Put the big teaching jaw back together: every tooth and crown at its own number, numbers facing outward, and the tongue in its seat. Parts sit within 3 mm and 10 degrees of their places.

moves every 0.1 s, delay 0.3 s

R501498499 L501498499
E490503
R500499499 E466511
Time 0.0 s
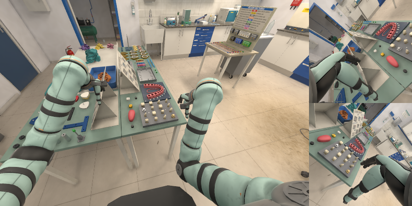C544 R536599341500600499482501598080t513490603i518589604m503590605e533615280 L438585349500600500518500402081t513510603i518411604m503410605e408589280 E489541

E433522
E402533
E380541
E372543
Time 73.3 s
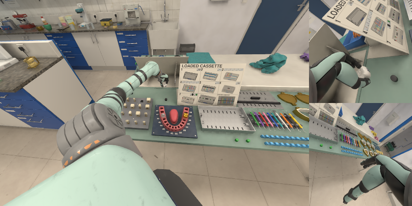C548 R615597248499600500578501562080t513490603i518589604m503590605e560613224 L511631414500600501421501439015t513480604i514443605m505462553e450588341 E552545

L494499489499509500500t503486497
L497499494499505500500
hold
L500498498
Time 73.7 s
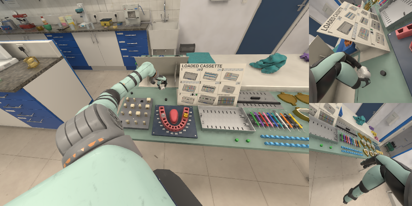C548 R615597248499600500578501562080t513490603i518589604m503590605e560613224 L507631406500600501409501458015t513480604i514443605m505462553e443589339 E552545

hold
hold
B502491500
Lt500487497i501513497 B505476499
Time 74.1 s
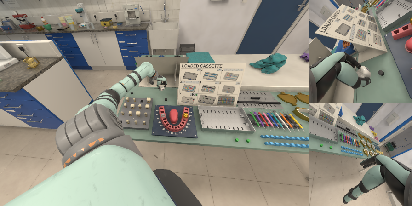C548 R615598248499600500578501562080t513490603i518589604m503590605e560613224 L506631406500600500408500461015t514480604i514443605m505462553e442589339 E552545

B508463499
B509457499
B508460499
B506472499
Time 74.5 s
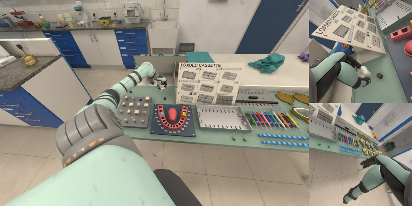C548 R617597247500600499578500562080t513490603i518589604m503590605e561613222 L508632404501600500408501461015t514480604i513443605m505462553e443589338 E552545

B503488500
hold
hold
hold
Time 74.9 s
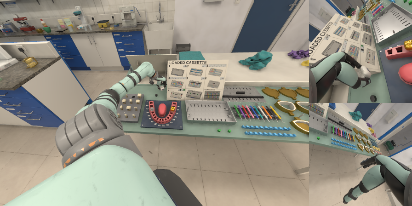C547 R614599249498600501578501562080t513490603i518589604m503590605e556613227 L505629407499600501408500461015t514480604i513443605m505462553e439589342 E551545

hold
hold
hold
hold
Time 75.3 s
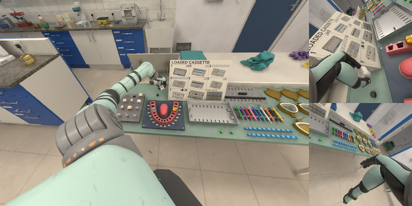C548 R616597248500600499578501562080t513490603i518589604m503590605e561613222 L507631405501600500408500461015t514480604i513443605m505462553e444589338 E552545

hold
hold
L499498495500504500500
L498497491500509500500
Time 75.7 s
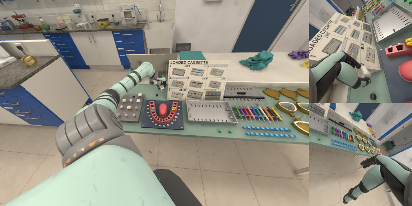C548 R615598249499600500578501562080t513490603i518589604m503590605e559613224 L506631406500600500408500461015t514480604i513443605m505462553e442589339 E552545

L495497488500514500500
L492498487500517500500t500487496
L491498487500517500500
L492498486500517500500
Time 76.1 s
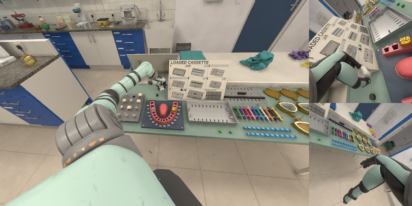C548 R615598248499600500578501562080t513490603i518589604m503590605e560613224 L506631403500600500405500470015t514480604i513443605m505462553e442589339 E552545

L493498486500518500500
L493498486500518500500
L493498486500518500500
L493498486499518500500
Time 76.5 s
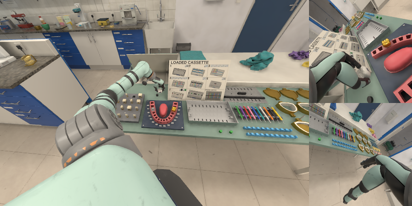C548 R615597248499600500578501562080t513490603i518589604m503590605e560613224 L502631398500600501400500496015t513480604i513443605m505462553e440589338 E552545

L493498486499518501500
L493498486500518501500
L493498485500518500500
L493498485500518500500
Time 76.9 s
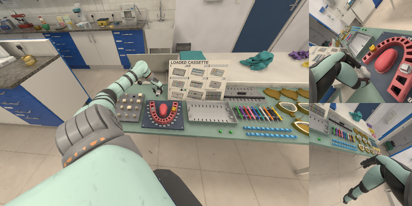C548 R615598248499600500578501562080t513490603i518589604m503590605e560613224 L499631393501600500402501521015t513480604i513443605m505462553e439588338 E552545

L492498486500517500500
L492498486499517500500
L493499486499518501500
L493500486500518501500
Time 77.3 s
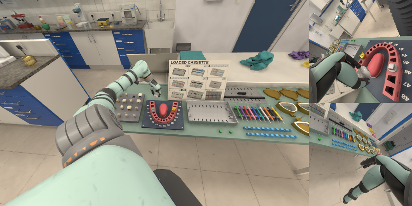C548 R615597248499600500578501562080t513490603i518589604m503590605e560613224 L496631386501600501413500550015t513480604i513443605m505462553e439587339 E552545

L493501487500518500500
L493502487500518500500
L494503487500517500500
L494506488499518501500
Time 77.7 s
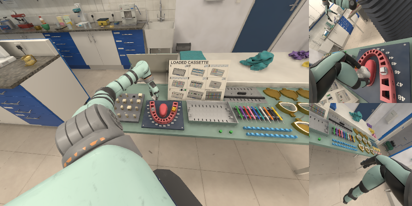C548 R615598248499600500578501562080t513490603i518589604m503590605e560613224 L492631381500600500430500572015t513480604i513443605m505462553e438586339 E552545

L495508490500518501500
L496509491500517500500
L497511493500518500500
L498511495500517500500
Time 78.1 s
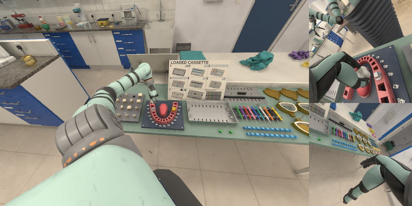C548 R615597248499600500578501562080t513490603i518589604m503590605e560613224 L490634376500600500453500588015t513480604i513443605m505462553e439585340 E552545

L499509497500513500500
L500505498500509501500
L500501498500505501500
hold
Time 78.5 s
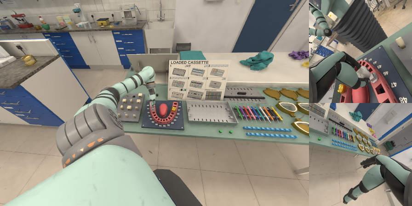C548 R615597248499600500578501562080t513490603i518589604m503590605e560613224 L489640374501600499477501597015t513480604i513443605m505462553e443587340 E552545

hold
L500498499
hold
L500502498501500500500
L501508498t500488497i502514496
L501510499
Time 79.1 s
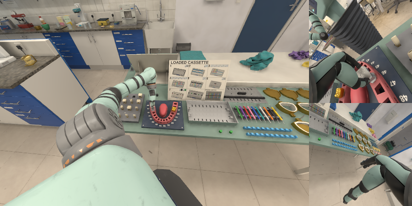C548 R615597248499600500578501562080t513490603i518589604m503590605e560613224 L489641374500600499484501599015t513480604i513443605m505462553e445587341 E552545

L500508499e507510496
L500507498e505509496
L499507498
L500505499
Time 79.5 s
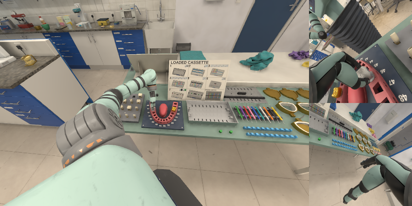C548 R615597248499600500578501562080t513490603i518589604m503590605e560613224 L489645374500600500484500599015t513480604i513443605m505462553e446589340 E552545

L500503499
L500501499
hold
hold
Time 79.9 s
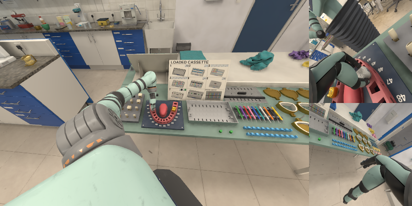C548 R615597248499600500578501562080t513490603i518589604m503590605e560613224 L489648373500600500484500599015t513480604i513443605m505462553e448592339 E552545

Lt500491498i501510497
Lt500497499i500504499
Lt500501500i500499500
Lt500501500i500499500
Lt500502500i500498500
Lt500502500i500498500
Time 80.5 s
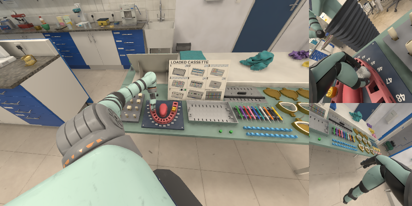C548 R615597248499600500578501562080t513490603i518589604m503590605e560613224 L489649374500600500484500599015t513480604i513442605m505462553e448593339 E552545

Lt500506500i500494500m500500502
Lt500506501i500494500m500501505
Lt500504501m500502506
Lm500501506
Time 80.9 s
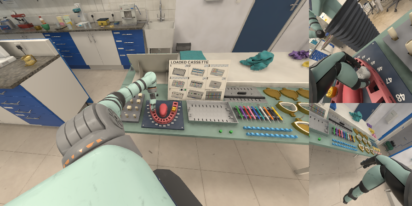C548 R615597248499600500578501562080t513490603i518589604m503590605e560613224 L489649374500600500484500599019t512482604i513440605m505462553e448593339 E552545

Lm500500505
L500492498
L500485498
L500479499m500500501
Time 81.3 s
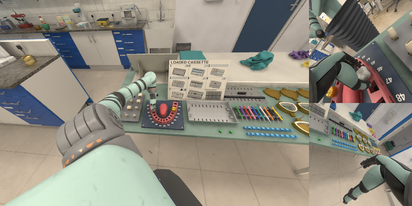C548 R615597248499600500578501562080t513490603i518589604m503590605e560613224 L489649374500600500484500599026t512487605i513434605m505464558e448593339 E552545

L500477499500499499500t500499500i500501500
L498482500500494499500
L497490500500488500500
L496494502500485500500
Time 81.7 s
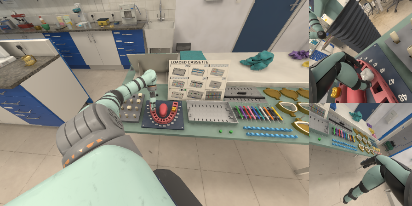C548 R615597248499600500578501562080t513490603i518589604m503590605e560613224 L489644374500600500484500599026t512487605i513434605m505464562e446590340 E552545

L494495503500483500500
L493495503500482500500
L493496503500482500500
L494497503500482500500e490505492
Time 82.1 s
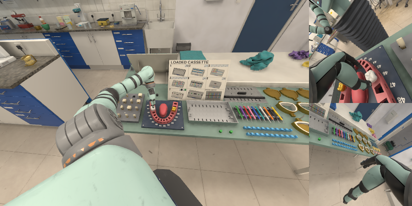C548 R615597248499600500578501562080t513490603i518589604m503590605e560613224 L488639374500600501468499595025t512487605i513434605m505464562e441587340 E552545

L494497504500482500500
L493497504500482500500
L493497503501482500500
L493498503501482500500
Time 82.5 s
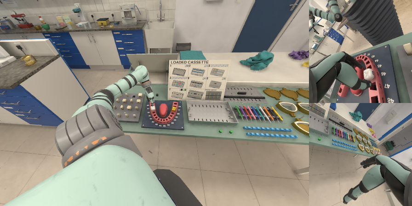C548 R615597248499600500578501562080t513490603i518589604m503590605e560613224 L485638376500600500443499582025t512487605i513435605m505464562e436588337 E552545

L493498504500482499500
L493498504500482499500
L494498503500482500500
L494498503500482500500
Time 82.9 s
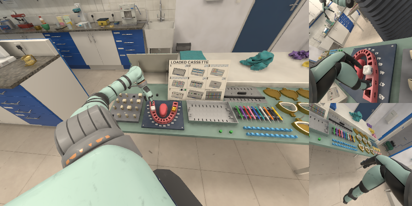C548 R615597248499600500578501562080t513490603i518589604m503590605e560613224 L483637378499600501425499566025t512487605i513435605m505464562e430589333 E552545

L493498503500482500500
L493498504501482500500
L493498504501483500500
L493498503500482500500
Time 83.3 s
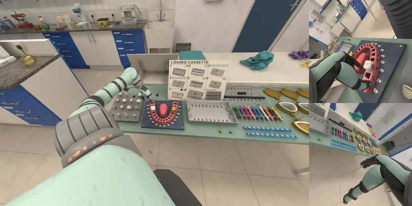C548 R616597248499600500578501562080t513490603i518589604m503590605e560613224 L479637381500600500408500539025t512487605i513435605m505464562e425590329 E552545

L493499503500482500500
L494499504501482500500e493505489
L494498503501483500500e494505490
L496498501500490500500
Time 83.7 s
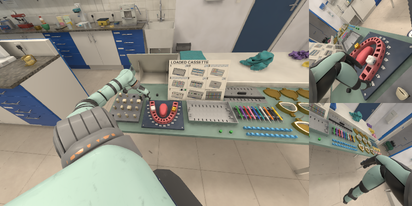C548 R616597248499600500578501562080t513490603i518589604m503590605e560613224 L476637383499600500401499512025t512487605i513435605m505464562e420590325 E552545

hold
hold
hold
hold
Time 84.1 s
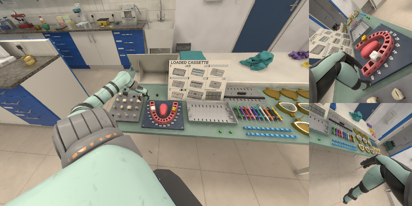C548 R616598248499600500578501562080t513490603i518589604m503590605e560613224 L474637385499600500401499489025t512487605i513435605m505464562e417592321 E552545

hold
L501498498
hold
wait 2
L497498501500492500500
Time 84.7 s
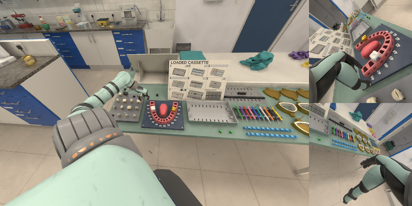C548 R616597248499600500578501562080t513490603i518589604m503590605e560613224 L474637385499600500401499489025t512487605i513435605m505464562e417592321 E552545

L494498503500484500500
L493498503501482500500
L493498503501482500500
L493498503500482499500
L493499504500482500500
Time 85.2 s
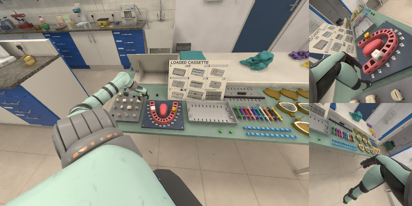C548 R616598248499600500578501562080t513490603i518589604m503590605e560613224 L473637386499600500402499481025t512487605i513435605m505464562e416592319 E552545

L494499504500482500500
L494499503501482500500e498505492
L493499503501482500500
L493499503500482500500
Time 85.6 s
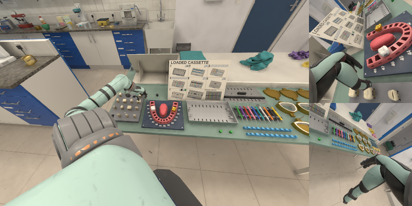C548 R616597249499600500578501562080t513490603i518589604m503590605e560613224 L470638388499600500413499451025t512487605i513435605m505464562e413592316 E552545

L493500504500482500500
L494500504501482500500
L494500503501482500500
L494500503500482500500
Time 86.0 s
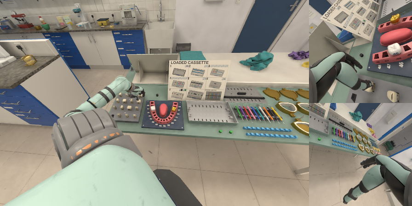C548 R616598249499600500578501562080t513490603i518589604m503590605e560613223 L467638390500600499430499429025t512487605i513435605m505464562e412594313 E552545

L494501503500482500500
L494502503500482501500
L495502503500482501500
L496503502501483500500e511514497
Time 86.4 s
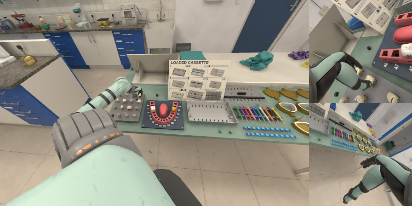C548 R616598249499600500578501562080t513490603i518589604m503590605e560613223 L465639392500600500449500414025t512487605i513435605m505464562e412596311 E552545

L497504501501485500500
L498505500500487501500
L499511499500493501500
L500518498500498500500
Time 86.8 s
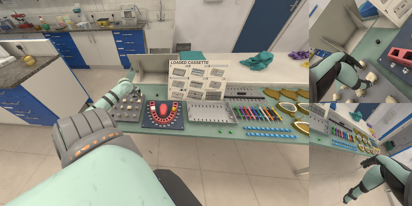C548 R616598249499600500578501562080t513490603i518589604m503590605e560613224 L462641394500600499478500402025t512487605i513435605m505464562e416600310 E552545

L500517498
L500513499
L499507499
L500503499
